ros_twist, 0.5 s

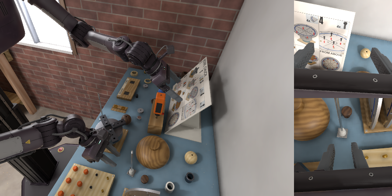R 484 -186 89, 63 -14 -77, -22 -98 0, 32. L 713 16 297, 77 -6 -63, -8 -100 0, 110. Base. Camera 571 -469 680, 4 74 -67, 100 2 8

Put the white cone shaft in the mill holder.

right_twist: {linear: {x: 0.027, y: -0.005, z: -0.010}, angular: {x: 0.00, y: 0.00, z: 0.00}}
right_gripper: {position: 0.032}
left_twist: {linear: {x: -0.001, y: 0.001, z: 0.000}, angular: {x: 0.00, y: 0.00, z: 0.00}}
left_gripper: {position: 0.110}
cmd_vel: {linear: {x: 0.000, y: 0.000}, angular: {z: 0.000}}
